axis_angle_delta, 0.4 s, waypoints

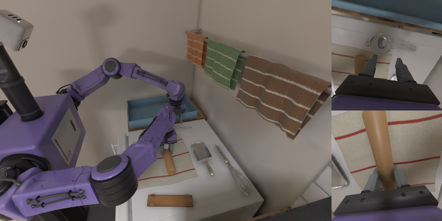R 531 -29 38, 0 0 -100, -100 1 0, 39. L 621 127 92, 0 0 -100, 100 2 0, 52. Base. Camera 430 -536 644, 16 81 -57, 98 -22 -2

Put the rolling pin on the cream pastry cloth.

right position: 0.0 0.2 0.0; rotation: 0.05 -0.11 0.99 0.8; gripper: 3.0
left position: 0.0 0.0 0.0; rotation: -0.33 -0.44 -0.83 0.7; gripper: 4.9
base: 0.0 0.0 0.0
